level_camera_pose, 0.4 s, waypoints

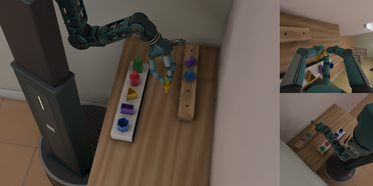R 111 1237 905, 28 65 -71, -69 -38 -62, 14, tips 0 -18 152, 8 5 149, -16 9 152. Base. Camera 2247, 0 83 56, 100 0 0
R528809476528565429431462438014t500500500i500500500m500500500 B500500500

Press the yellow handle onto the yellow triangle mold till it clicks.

R510811480506564424416461461000t500507497i499499499m507494496
